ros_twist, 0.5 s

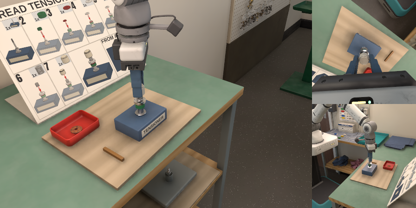R 701 0 117, 0 0 -100, -74 67 0, 30. Camera 235 309 457, 65 -50 -57, -63 -78 -4

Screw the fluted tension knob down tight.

twist: {linear: {x: -0.001, y: 0.000, z: 0.005}, angular: {x: 0.00, y: 0.00, z: 0.05}}
gripper: {position: 0.080}
